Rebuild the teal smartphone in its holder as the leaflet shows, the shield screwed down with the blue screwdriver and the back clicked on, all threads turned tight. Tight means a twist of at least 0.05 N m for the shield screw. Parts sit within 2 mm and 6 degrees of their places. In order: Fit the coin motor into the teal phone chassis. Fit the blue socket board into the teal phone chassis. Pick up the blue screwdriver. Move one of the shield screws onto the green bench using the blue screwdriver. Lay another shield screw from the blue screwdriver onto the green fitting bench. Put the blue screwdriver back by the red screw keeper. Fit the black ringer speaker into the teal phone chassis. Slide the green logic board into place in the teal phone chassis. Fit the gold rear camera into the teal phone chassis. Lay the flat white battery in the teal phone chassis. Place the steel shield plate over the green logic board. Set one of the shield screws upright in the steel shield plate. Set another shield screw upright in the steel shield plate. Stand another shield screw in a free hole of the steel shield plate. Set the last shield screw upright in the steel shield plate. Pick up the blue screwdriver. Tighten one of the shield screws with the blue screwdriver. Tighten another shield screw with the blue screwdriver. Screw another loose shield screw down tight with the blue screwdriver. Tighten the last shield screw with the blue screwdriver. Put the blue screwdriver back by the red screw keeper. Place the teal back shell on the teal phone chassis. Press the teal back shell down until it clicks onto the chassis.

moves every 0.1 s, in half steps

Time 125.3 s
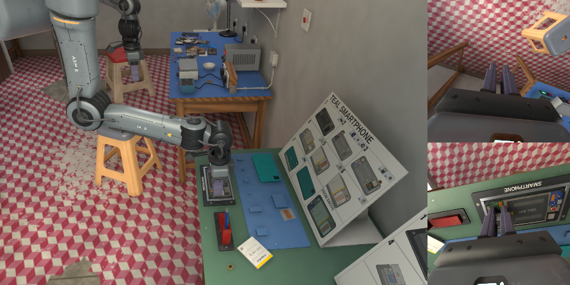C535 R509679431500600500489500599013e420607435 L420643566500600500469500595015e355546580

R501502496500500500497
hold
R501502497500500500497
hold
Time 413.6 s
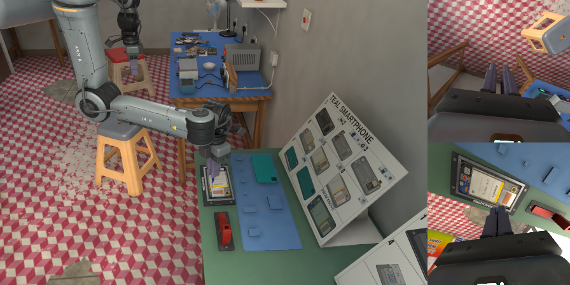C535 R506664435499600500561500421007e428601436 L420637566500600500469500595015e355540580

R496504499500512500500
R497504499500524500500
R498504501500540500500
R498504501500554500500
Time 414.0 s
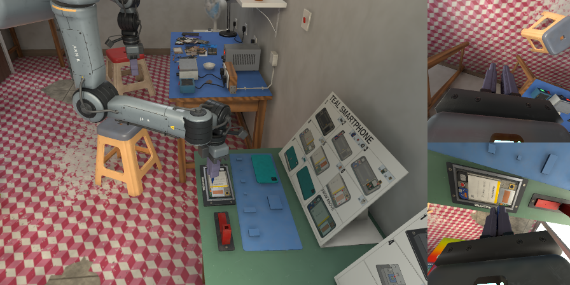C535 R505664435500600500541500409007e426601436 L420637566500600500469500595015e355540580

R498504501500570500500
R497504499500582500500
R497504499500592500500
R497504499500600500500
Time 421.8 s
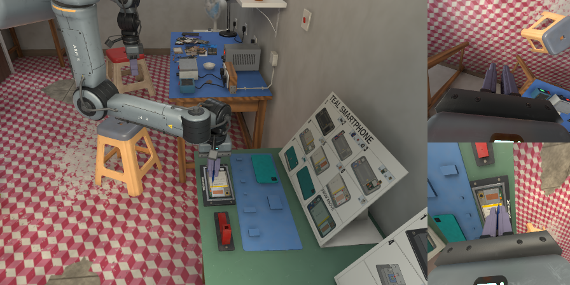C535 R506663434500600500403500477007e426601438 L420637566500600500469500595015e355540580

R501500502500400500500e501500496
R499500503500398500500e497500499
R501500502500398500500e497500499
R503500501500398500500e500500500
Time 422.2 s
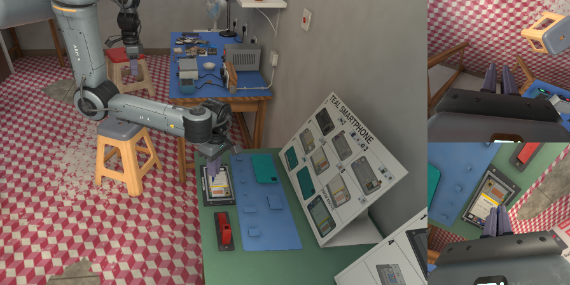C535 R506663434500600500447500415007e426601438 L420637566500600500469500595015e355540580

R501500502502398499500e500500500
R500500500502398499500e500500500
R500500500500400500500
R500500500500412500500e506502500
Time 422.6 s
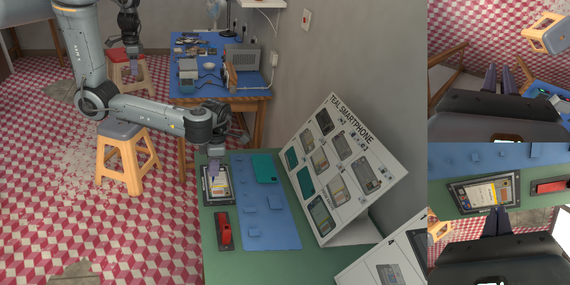C535 R506663435500600500522500402007e427601437 L420637566500600500469500595015e355540580

R501498502500428500500
R497500503500448500500e498500501
R500500500500466500500
R500500500500484500500
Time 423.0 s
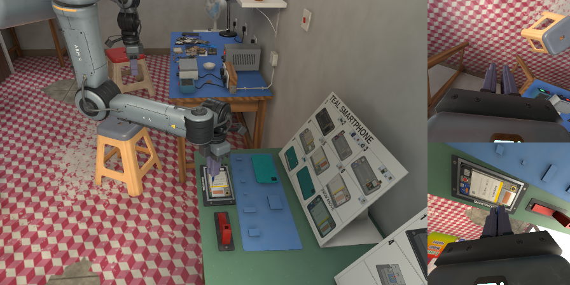C535 R506663435500600500560500420007e427601438 L420637566500600500469500595015e355540580

hold
hold
hold
R500502500
R500506500
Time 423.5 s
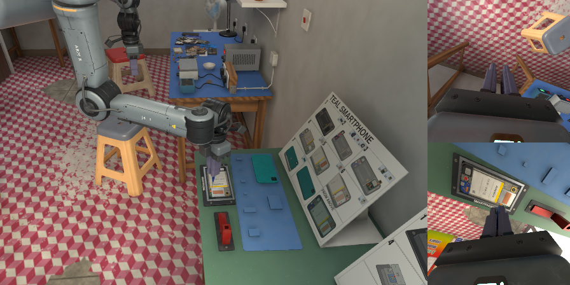C535 R506663435500600500562500421007e427601437 L420637566500600500469500595015e355540580

hold
R499502498
R500502500
hold
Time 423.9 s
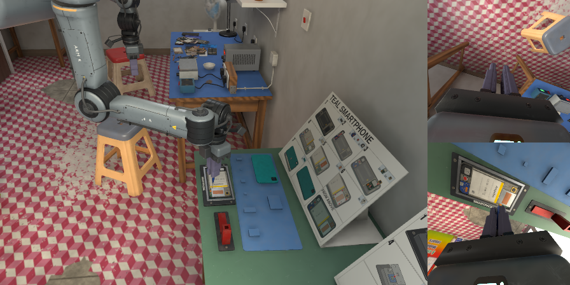C535 R506664435500600500561500421007e427601435 L420637566500600500469500595015e355540580

R498502501
R496504501
R496506499500510500500
R496508499501524502500
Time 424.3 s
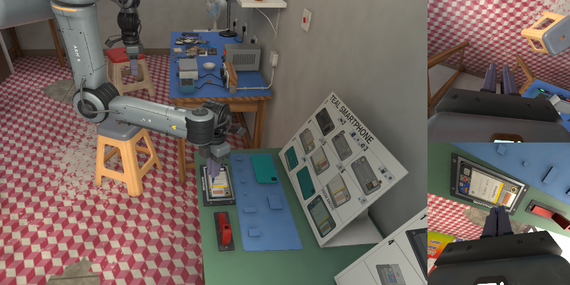C535 R506664435500600500559500419007e426601434 L420637566500600500469500595015e355540580

R496508499501542502500
R496508499500556500500
R496508499500570500500
R496508499501582502500
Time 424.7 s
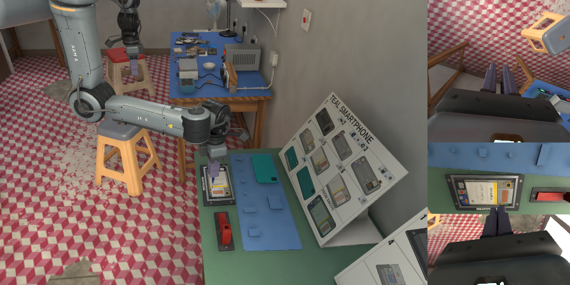C535 R506664435500600500522500402007e424601435 L420637566500600500469500595015e355540580

R496508499501594502500
R496508499500600500500
R495508498500602500500
R495508498500604500500
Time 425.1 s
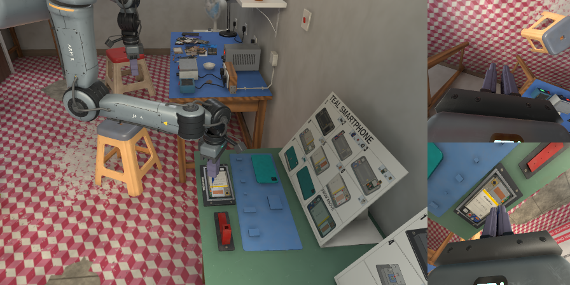C535 R506664435500600500451500413007e419600436 L420637566500600500469500595015e355540580

R495508498500604500500
R495508498501604502500
R495508498501604502500
R496508499500604500500
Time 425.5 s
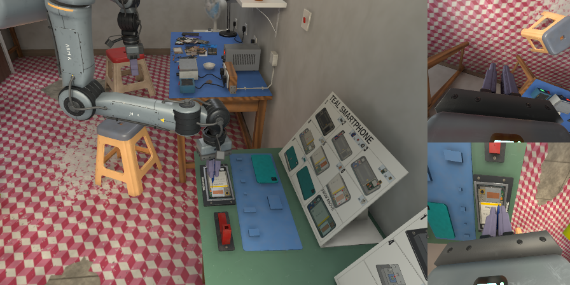C535 R505664434500600500404500474007e416600436 L420637566500600500469500595015e355540580

R496508499500604500500
R496508499499604503500
R496508499501604502500
R495508498500604500500
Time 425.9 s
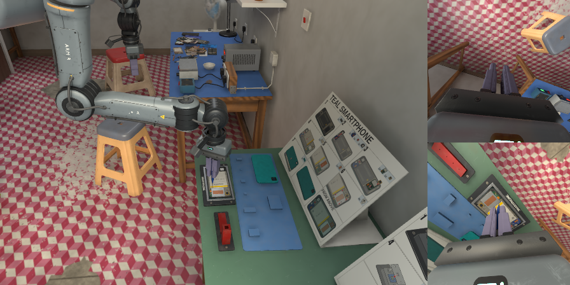C535 R505664435500600500413500550007e415600435 L420637566500600500469500595015e355540580

R496508499500604500500
R496508499501604502500
R496508499501604502500
R496508499498604501500
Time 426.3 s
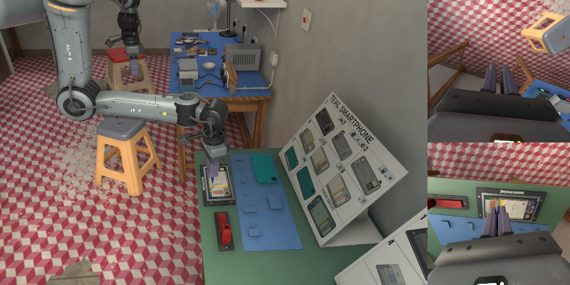C535 R505664435500600500474500597007e415600435 L420637566500600500469500595015e355540580

R496508499498604501500
R496508499501604502500
R496508499501604502500e525504506
R496508501501604502500
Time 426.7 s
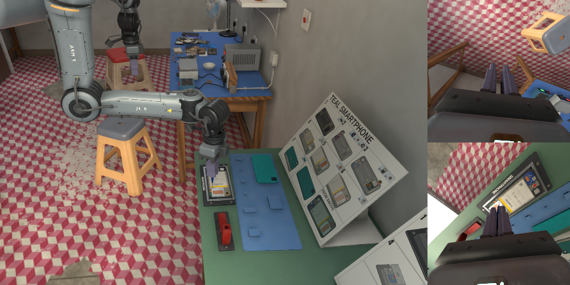C535 R505664435500600500550500586007e419600434 L420637566500600500469500595015e355540580

R496508501500604500500
R497508499500604500500
R497508499501604502500
R497508499501604502500e517500511
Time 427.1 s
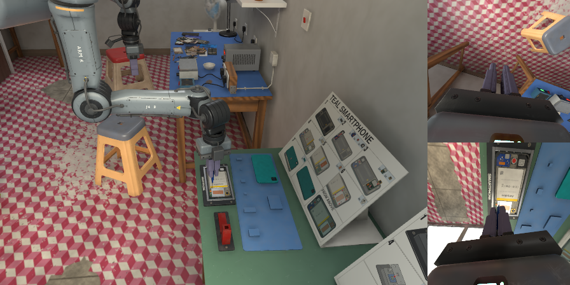C535 R505664435500600500597500525007e425601435 L420637566500600500469500595015e355540580

R497508499500604500500e504500511
R497508499498604501500e499500511
R497508499498604501500e501500508
R497508497500604500500e501500510
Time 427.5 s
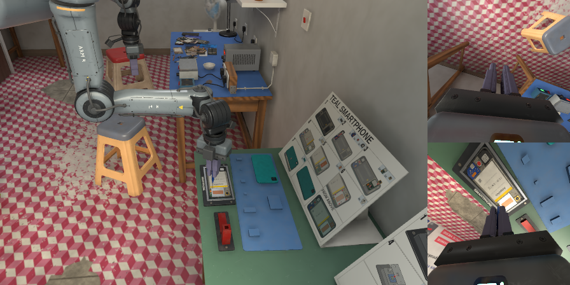C535 R506664435500600500586500449007e425601436 L420637566500600500469500595015e355540580

R497508497498604501500e500500506
R497508497498604501500e499498509
R495508498499604503500e499500504
R495508498501602502500e501502504
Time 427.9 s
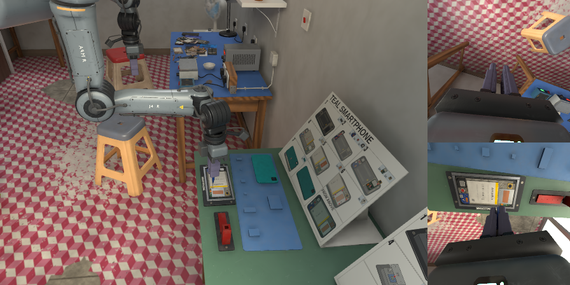C535 R506664435500600500525500403007e426601436 L420637566500600500469500595015e355540580

R495508498501590502500e499500504
R495508498499572503500e501500504
R495508498499552503500e502498506
R496508499499534503500e501500502
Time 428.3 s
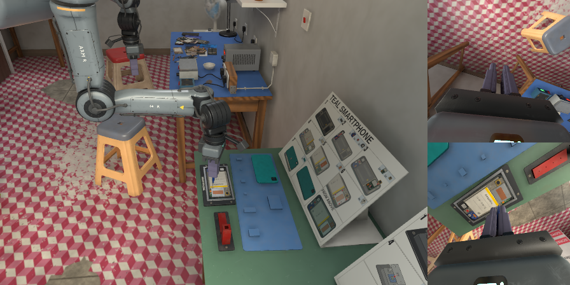C535 R506664435500600500471501404007e426601436 L420637566500600500469500595015e355540580

R494508500498518501500
hold
R495508498501502502500
hold
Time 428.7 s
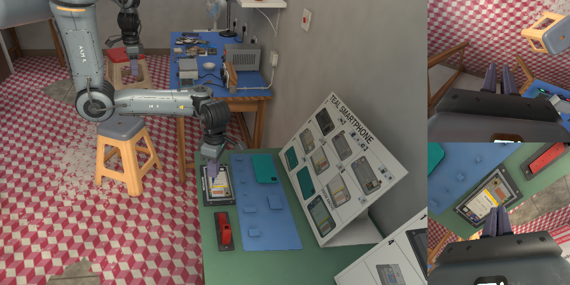C535 R506664435501600500463501407007e426601436 L420637566500600500469500595015e355540580

hold
R497504499
R500500500
R500498500
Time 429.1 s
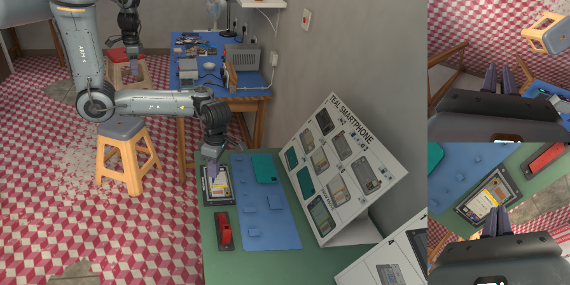C535 R506664435500600500463500407007e426601435 L420637566500600500469500595015e355540580

R500494500500498500500
R500496500500488500500
R500500500500476500500
R501500502500460500500
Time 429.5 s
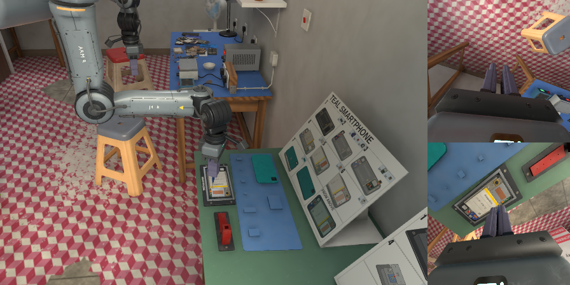C535 R506663434500600500472500404007e426601434 L420637566500600500469500595015e355540580

R501500502500446500500
R500500500500432500500
R500498500502418499500
R501500502502408499500
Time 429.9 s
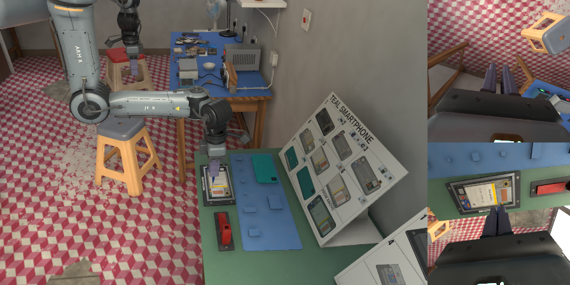C535 R506663435500600500523500403007e423601433 L420637566500600500469500595015e355540580

R499500503499402498500
R498500501499400498500
R498500501500398500500
R501500502502398499500
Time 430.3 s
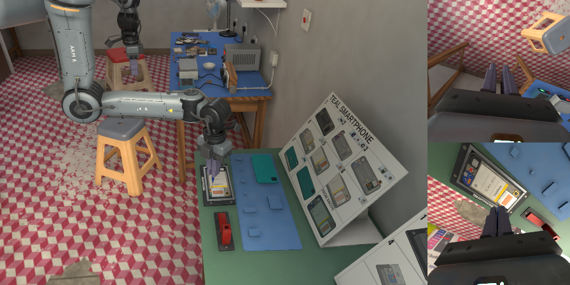C535 R506663435500600500584500447007e418600433 L420637566500600500469500595015e355540580

R500500500502398499500
R498500501500400500500
R498500501500400500500
R500500500500398500500
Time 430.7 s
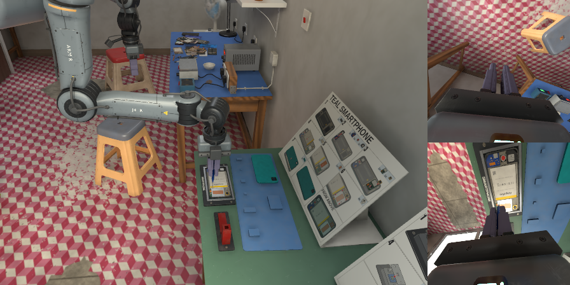C535 R505663435500600500598500522007e416600434 L420637566500600500469500595015e355540580

R497500499500398500500
R497500499500398500500
R497500499500400500500
R500500500500400500500
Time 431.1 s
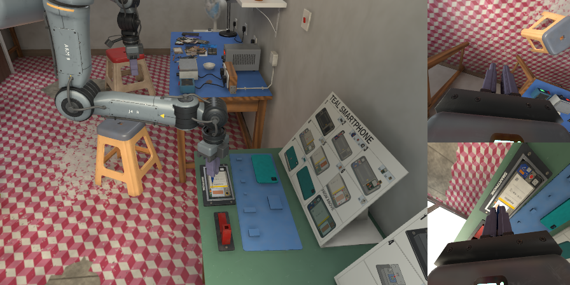C535 R505663435500600500553500585007e415600435 L420637566500600500469500595015e355540580

R502500499500398500500
R501500497501398502500
R499500498501398502500
R499500498502398499500
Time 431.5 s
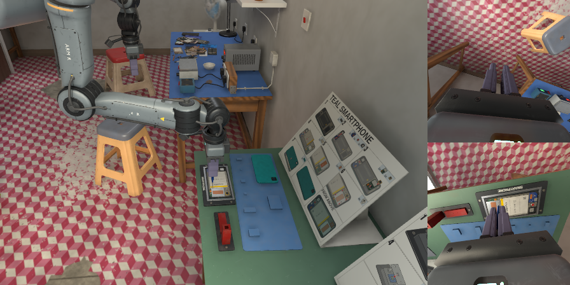C535 R505663435499600500477500597007e416600436 L420637566500600500469500595015e355540580

R501500497502400499500
R502500499500400500500e524502502
R502500499500398500500
R502500499500398500500
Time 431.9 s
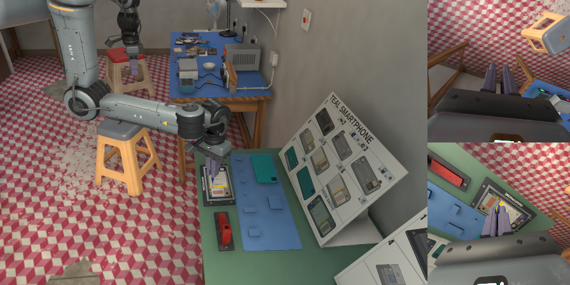C535 R505663434500600500415500553007e421600437 L420637566500600500469500595015e355540580

R500500500500398500500
R500500500500398500500
R502500499500400500500
R503500501500400500500e514502504
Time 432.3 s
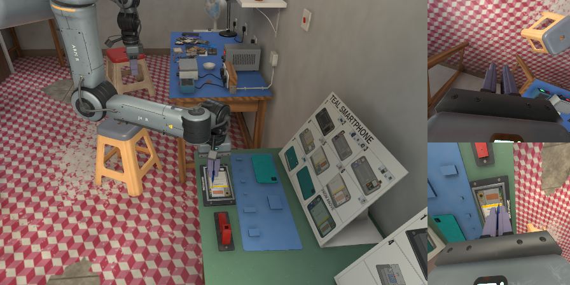C535 R505663434500600500403500477007e426601436 L420637566500600500469500595015e355540580

R503500501500398500500e500500506
R501500502500398500500e499500503
R501498502500398500500e501498497
R502500499500398500500e500500500
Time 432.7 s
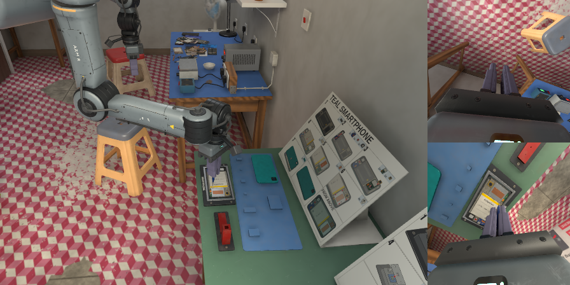C535 R506663435500600500447500415007e426601437 L420637566500600500469500595015e355540580

R500500500500398500500e500500500
R498500501500398500500e500500500
R501500502500400500500e502500499
R501500502500412500500
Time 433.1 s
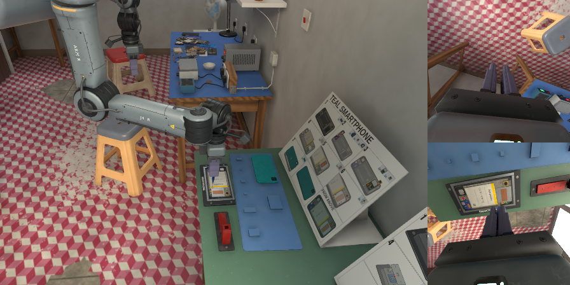C535 R506663435500600500522500402007e426601437 L420637566500600500469500595015e355540580

R501500502500428500500e506500500
R500500500500448500500
R498500501500466500500
R500500500500484500500
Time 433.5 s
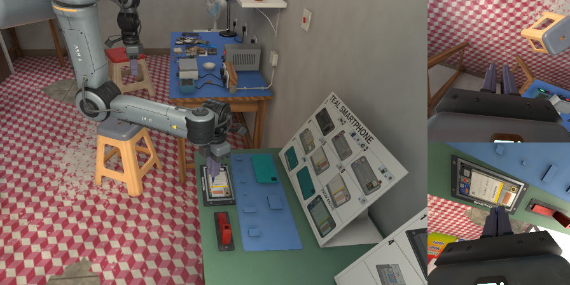C535 R506663435500600500560500420007e428601436 L420637566500600500469500595015e355540580

hold
hold
hold
R500502500
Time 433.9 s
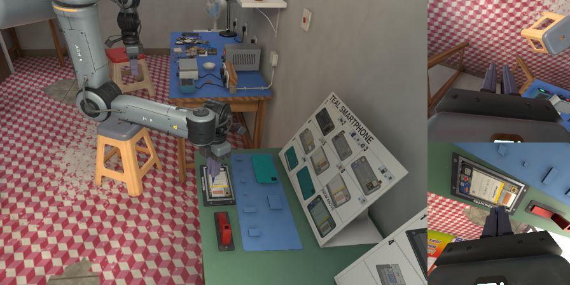C535 R506663435500600500561500421007e428601437 L420637566500600500469500595015e355540580

R500504500
hold
R500502500
hold
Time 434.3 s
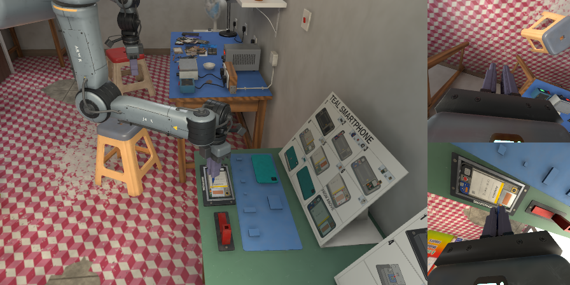C535 R506664435500600500561500421007e428601435 L420637566500600500469500595015e355540580

R498502501
R496504501
R496506499500510500500
R496508499500524500500
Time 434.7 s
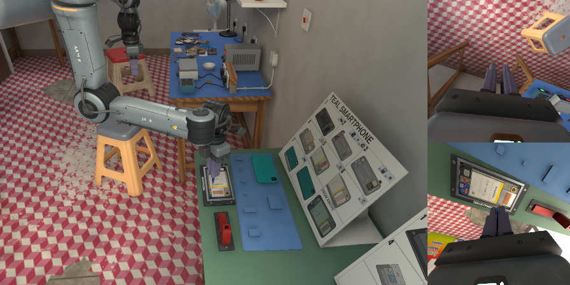C535 R506664435500600500557500418007e427601434 L420637566500600500469500595015e355540580

R496508499500542500500
R496508499501556502500
R496508499501570502500
R496508499500582500500
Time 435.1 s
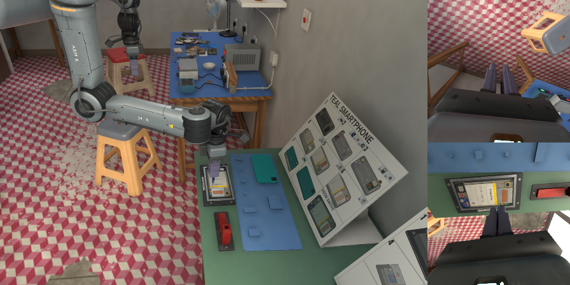C535 R506664435500600500514500401007e424601435 L420637566500600500469500595015e355540580

R496508499500594500500
R496508499503600501500
R496508499503602501500
R494508500501604502500
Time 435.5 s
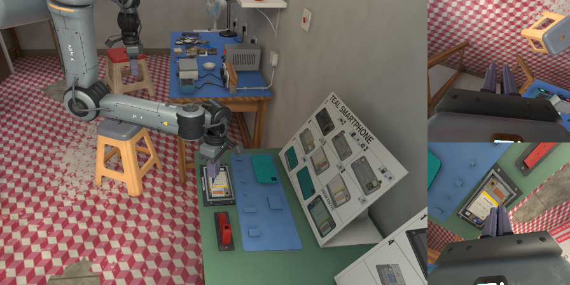C535 R506664434500600500442500418007e420600436 L420637566500600500469500595015e355540580

R494508500500604500500
R494508500501604502500
R494508500501604502500
R494508500501604502500
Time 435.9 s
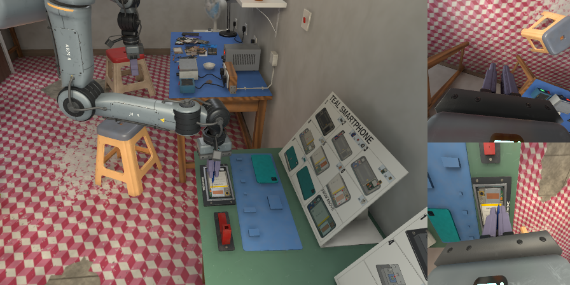C535 R505664434500600500401500483007e416600435 L420637566500600500469500595015e355540580

R494508500501604502500
R494508500501604502500
R494508500500604500500
R494508502500604500500
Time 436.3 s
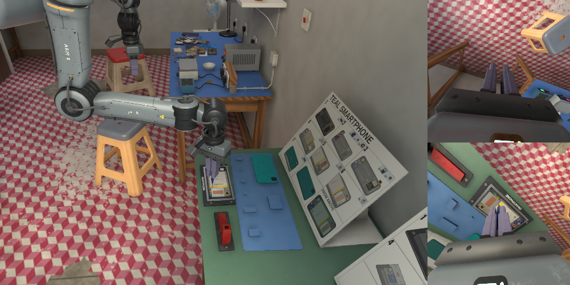C535 R505664434501600499419501558007e414600435 L420637566500600500469500595015e355540580

R494508502501604502500
R494508502501604502500
R494508502503604501500
R494508502503604501500
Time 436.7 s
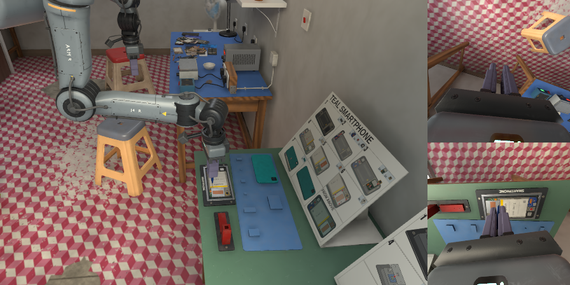C535 R505664435500600500484500599007e415600435 L420637566500600500469500595015e355540580

R494508502501604502500e518502502
R496508501501602502500
R496508501501602502500
R496508501500604500500
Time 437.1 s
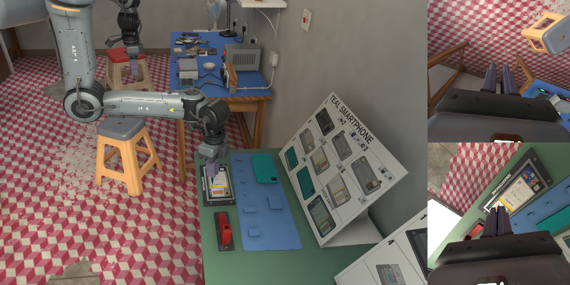C535 R505664435500600500558500581007e419600434 L420637566500600500469500595015e355540580

R496508501500604500500
R498508501500604500500
R498508501501604502500
R498508501500604500500e519502519
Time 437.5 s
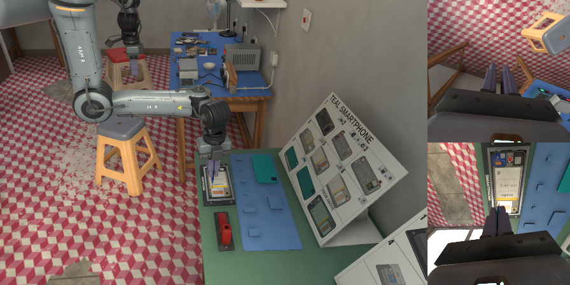C535 R505664435500600500599500516007e425601434 L420637566500600500469500595015e355540580

R498508501500604500500e504500518
R497508499500604500500e499500515
R497508499500604500500e501500515
R497508499500604500500e499502511
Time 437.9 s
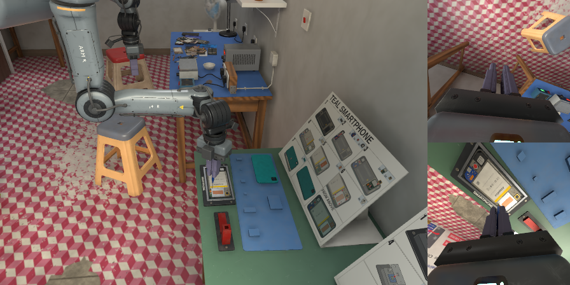C535 R506664435500600500581500441007e426601435 L420637566500600500469500595015e355540580

R496508499500604500500e499500511
R496508499500604500500e499500511
R496508499499604503500e498500505
R495508498501602502500e500498506
